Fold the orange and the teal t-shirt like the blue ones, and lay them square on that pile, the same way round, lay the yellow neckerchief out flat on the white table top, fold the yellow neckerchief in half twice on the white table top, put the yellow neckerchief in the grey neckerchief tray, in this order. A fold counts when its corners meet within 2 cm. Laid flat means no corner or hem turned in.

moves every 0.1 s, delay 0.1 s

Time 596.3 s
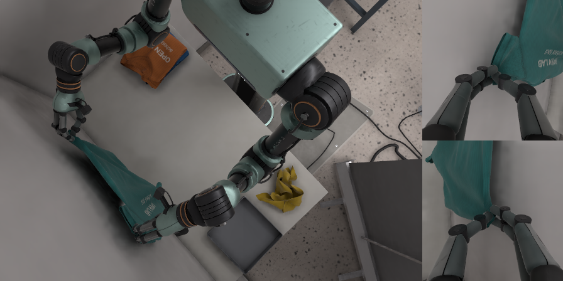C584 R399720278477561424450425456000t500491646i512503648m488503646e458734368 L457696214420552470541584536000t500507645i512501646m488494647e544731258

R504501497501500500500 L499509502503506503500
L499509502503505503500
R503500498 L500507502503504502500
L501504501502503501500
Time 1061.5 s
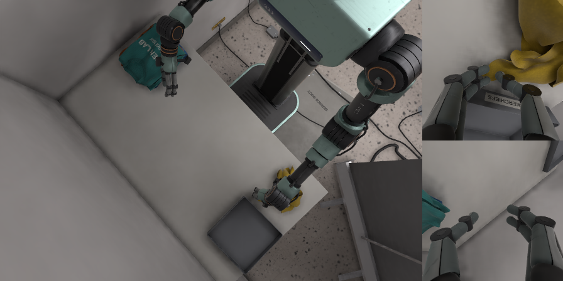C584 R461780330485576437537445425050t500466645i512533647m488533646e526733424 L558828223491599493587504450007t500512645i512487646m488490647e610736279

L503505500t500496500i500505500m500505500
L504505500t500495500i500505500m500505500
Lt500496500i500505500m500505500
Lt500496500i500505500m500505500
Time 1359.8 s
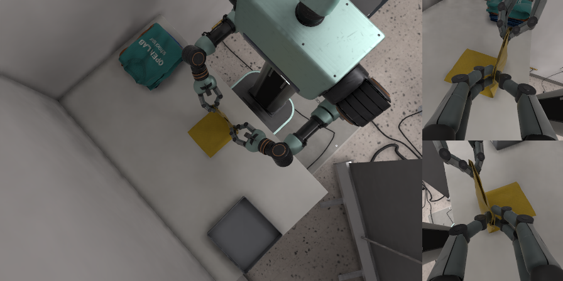C584 R505800315532571438408506461000t500493645i512505647m488504648e549753404 L527800292436561547553490584000t500509647i512496647m488495647e625754317

R491505489510503490500 L491506490508497488500i500511495
R491506488510504490500 L490506489508497488500
R491507489509504489500 L490507490509496488500
R491507490509504490500 L491507490508497488500
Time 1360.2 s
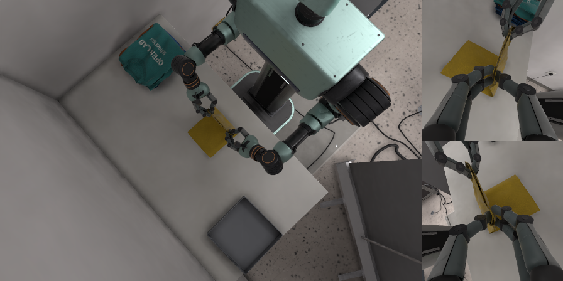C584 R501802311540574446409525468000t500493645i512505647m488503648e540758395 L523802288445565552545470584000t500509647i512496647m488496647e615758311

R491507490510503490500 L492507491508497488500
R492508490510503490500 L491508490508497487500
R492508490510503491500 L492509490507497487500
R492509490511504491500 L491509490507497487500
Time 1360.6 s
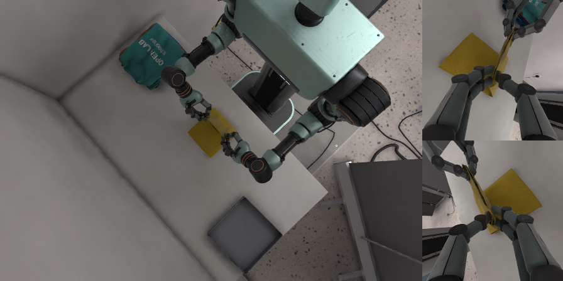C584 R497805307549575454413543477000t500493645i512505647m488503648e530761387 L518805284454567558534453581000t500509647i512496647m488496647e606761304

R492510490511503491500 L491510491507497487500
R492512490511503491500 L491511491507498487500
R492512491511503491500 L492512491506498487500
R493512492511503491500 L492512491506498486500
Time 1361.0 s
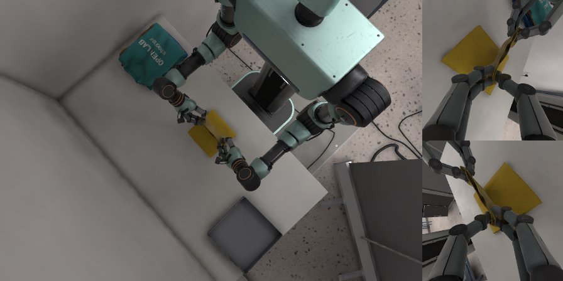C584 R493809303556574463418557488000t500493645i512505647m488503648e521762378 L514809280465569564521440577000t500509647i512496647m488496647e596762296

R493512492511503491500 L493512492506498486500
R493513492512503491500 L493513492507498487500
R493514492512503492500 L493514492506498487500
R495513493510503493500 L494513493505498487500
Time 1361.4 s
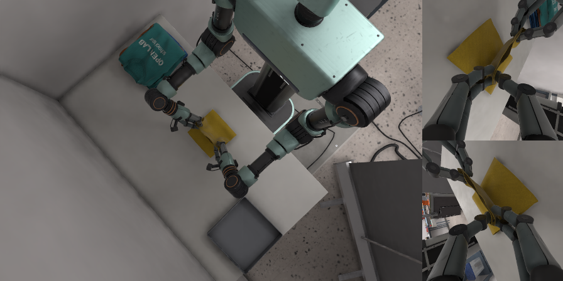C584 R489814300565571473427568502000t500493645i512505647m488503648e512761370 L511814277477568569507430571000t500508647i512496647m488496647e586761288

R496511495509502494500 L496510495504498489500
R498506498506501496500 L499506497503499494500
L501502499501500498500
hold
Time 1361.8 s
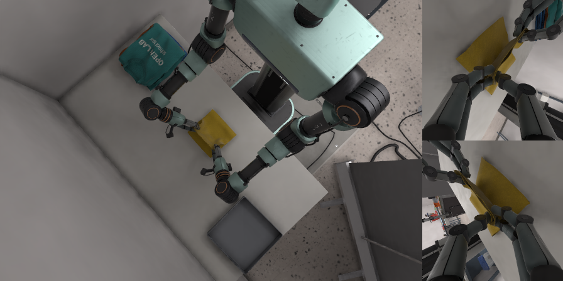C584 R487818298571568480434574513000t500493645i512505647m488503648e505759363 L508819275485566574494425566000t500508647i512496647m488496647e578758281

hold
hold
hold
hold
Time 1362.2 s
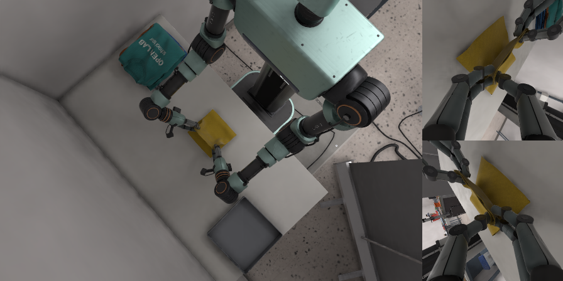C584 R487818298571568480434574513000t500493645i512505647m488503648e505759363 L509819275486566574494425566000t500508647i512496647m488496647e578758281

hold
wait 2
R502501500 L502501500
R501502499500500499500 L501502499501499499500
R500502498501500498500 L500503498501499498500
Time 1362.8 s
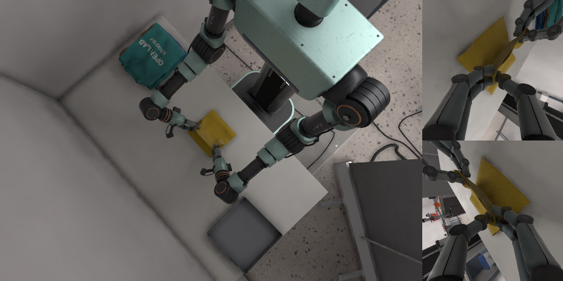C584 R487819298571568480434574513000t500493645i512505647m488503648e504759363 L509819275486566574494425566000t500508647i512496647m488496647e578758281

R499503498502500498500 L499503498502500498500
R498505497503501497500 L498505497503500497500
R498507497504501497500 L498506496503500496500
R497507497504500497500 L498506496503499496500
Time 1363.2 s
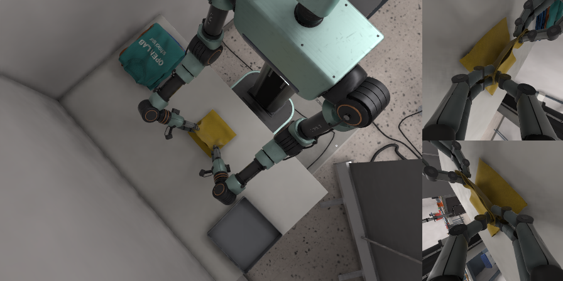C584 R486820297573565481436576515000t500493645i512505647m488503648e501757360 L508820274487564575491423564000t500508647i512496647m488496647e575757278

R498506497504500496500 L498506497503499496500
R499505498504500497500 L499505497503499496500
R500503499503501498500 L500503498502500497500
R501502499502500499500 L501502499502500498500
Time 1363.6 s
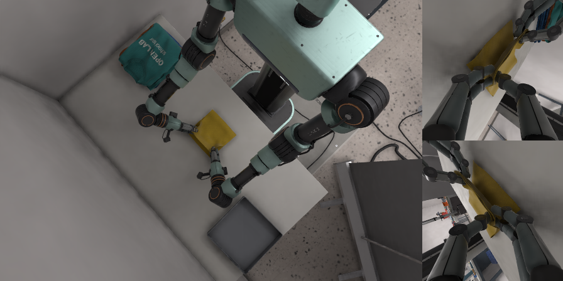C584 R484823296577562485441578520000t500493645i512505647m488503648e495754355 L506823272491561578486421560000t500508647i512496647m488496647e570754273

R501500500501500499500
L502500500
R502499501
hold
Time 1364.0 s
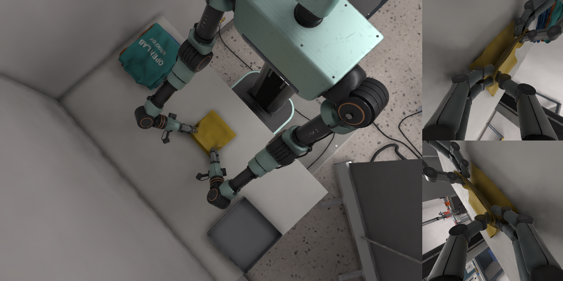C584 R484824295578561485442579522000t500493645i512505647m488503648e493752353 L506824272492560579484420559000t500508647i512496647m488496647e568752271

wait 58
L503498501
hold
hold
hold
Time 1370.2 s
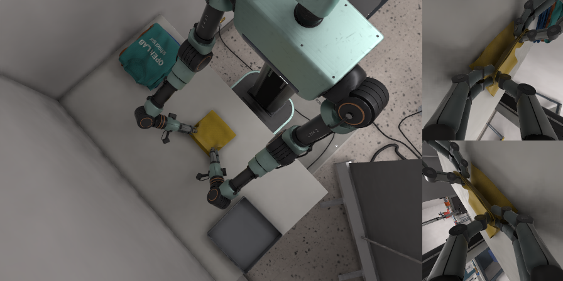C584 R484824295578561485442579522000t500493645i512505647m488503648e493752353 L506824272492560579485421559000t500508647i512496647m488496647e568752271

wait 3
R504498501 L502498501
R504497501t500510495i500492496m500492495 L502498502t500487494i500507497m500508496
R504496501t500499498i500502498m500503498 L502497503t500499497i500497499m500497499
R504496500t500490500i500511499m500513499 L502497503t500509499i500488500m500488500
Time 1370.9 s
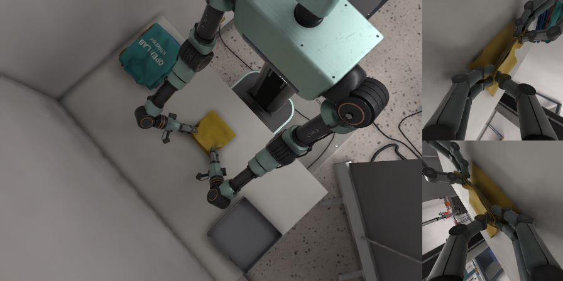C584 R484823295578561485442578522000t500493645i512506647m488504647e494753354 L506823272492560579484421559000t500508647i512495647m488496647e568752271

R505497500t500488500i500512499m500514499 L502497503t500511499i500487500m500486500
R505497500t500488501i500512500m500514500 L502497503t500512500i500488500m500487500
R505497501t500494501i500506501m500507501 L502497502t500506500i500494500m500494500
R504497500 L501497502t500502500
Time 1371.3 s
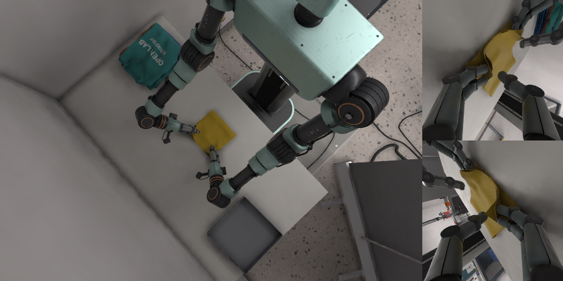C584 R485822295578561485442579522019t500481645i512517646m488517646e495753354 L505822273492560579484421559019t500519645i512483646m488483647e569753272

R502498500 L501498500
R499498500t500501500m500499500 L501498498t500499500
R495498501 L501499493
R491498501 L501499490
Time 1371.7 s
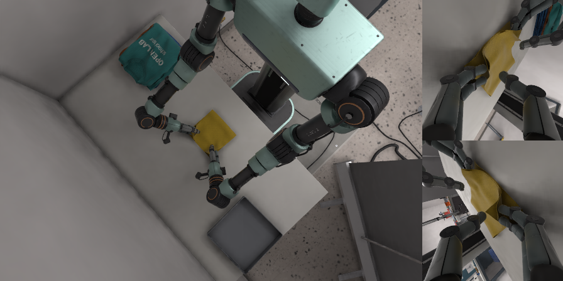C584 R484822294578561485442579522021t500480646i512518647m488519647e495753354 L505822272492560579484421559021t500520645i512482646m488482647e569753272

R488498502 L502498486
R485497503 L502497483
R486496504497499503500 L504496484497501503500
R489495505494497507500 L505495486494503506500
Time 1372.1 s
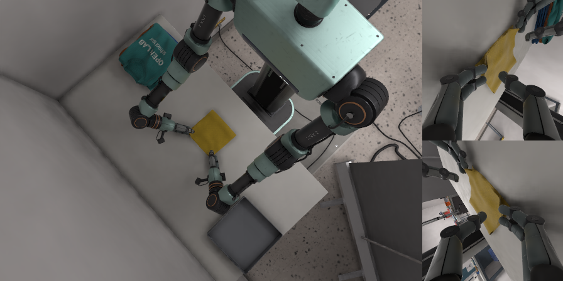C584 R478821295578561485442579522020t500481646i512518647m488518647e489750352 L505821266492560579485421559020t500519645i512482646m488482647e566750267

R492491506491496510500 L506491489491504509500
R493487506491496511500 L506487491490505511500
R494484506491496511500 L506484492490505511500
R494483505491496510500 L506484492491504510500
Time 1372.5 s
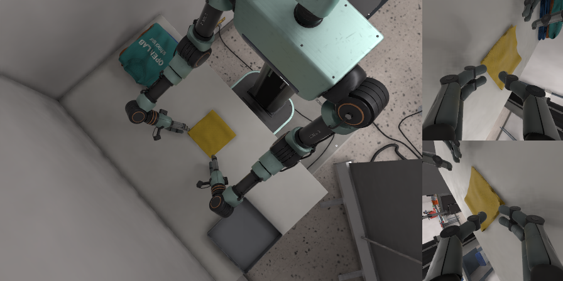C584 R473818297569569481431572509020t500481646i512518647m488518647e492754358 L506818261488569572499428569020t500519645i512482646m488482647e572753269

R496485505492496508500 L506485493492503508500
R497488504494497506500 L505488495494503506500
R499492503497498504500 L504492497497502504500
R500495502498499502500 L503495499498501502500
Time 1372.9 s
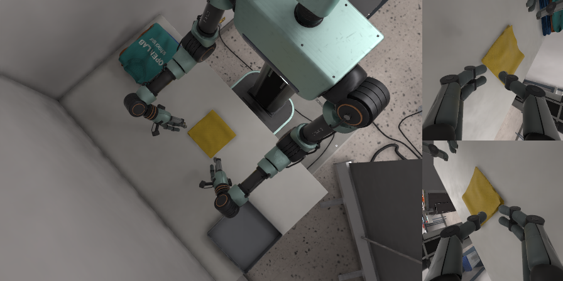C584 R471812298562575477423564499020t500481646i512518647m488518647e496757364 L507812258484575564509436576020t500519645i512482646m488482647e578757273

R501497501499499501500
R502499500 L502500500500500501500
L502500500
L502500500
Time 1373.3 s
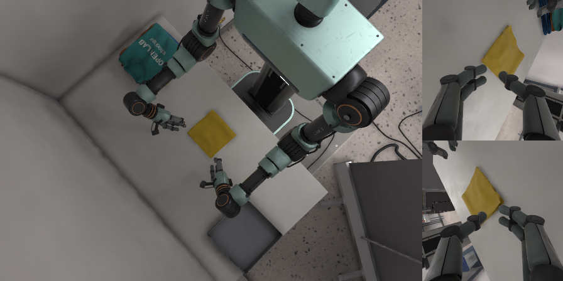C584 R470811299562575477422563497020t500481646i512518647m488518647e496757365 L508811258483575564511437577020t500519645i512482646m488482647e579757274

hold
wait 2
R503499501
hold
hold
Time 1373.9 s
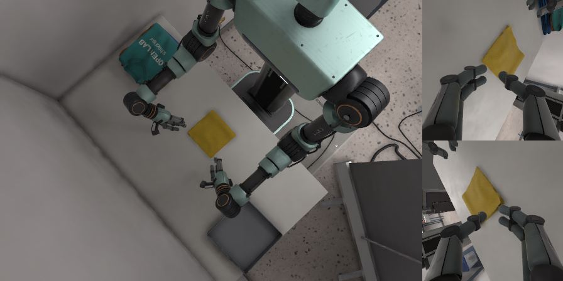C584 R470811299562575477422563497020t500481646i512518647m488518647e497757365 L508811258483575564511437577020t500519645i512482646m488482647e579757274

hold
R504500501499499500500 L503500502500501501500
R507500501498499501500 L504500505500501502500
R512500503497498502500 L506500510499502504500
R516500504495496503500 L507500514499503506500
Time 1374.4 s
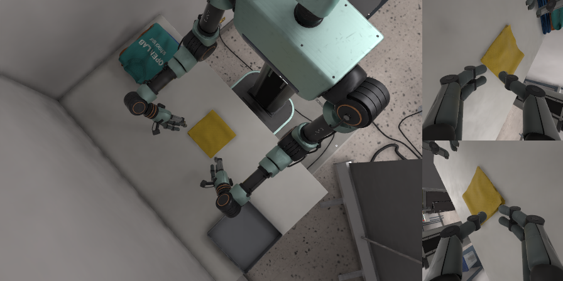C584 R471811299562575476422563496020t500481646i512518647m488518647e498757365 L508811259483575564512437577020t500519645i512482646m488482647e580757275

R522501506492494503500 L510501519498505509500
R526501506490494504500 L511501522498506512500
R528502507489493504500 L512503524498506513500
R527503507489492505500 L512504524498506513500
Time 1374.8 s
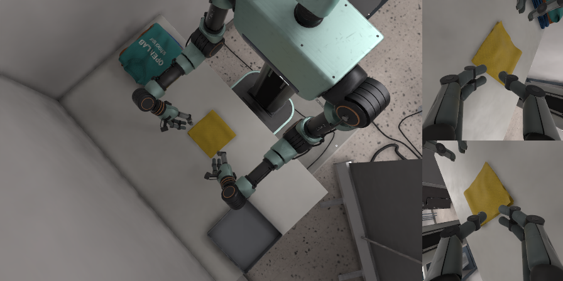C584 R479811301560575473420558484020t500481646i512518647m488518647e506760370 L511811266478574563524441577020t500519645i512482646m488482647e586760282

R526505507489492505500 L511505523497507513500
R525505507489492505500 L510505522497507514500
R523505507489492504500 L510505519498507513500
R521506506489492504500 L511506517498507513500
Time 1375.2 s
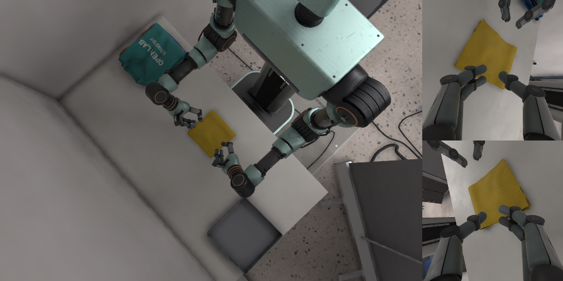C584 R489813304558575467419548467020t500481646i512518647m488518647e516762376 L515813276470572563542451576020t500519645i512482646m488482647e594762292

R519506506489493505500 L511507516498507513500
R518506506488493505500 L511508515498506513500
R516507507488492505500 L510507513497506514500
R515508507489492505500 L510508512497506513500
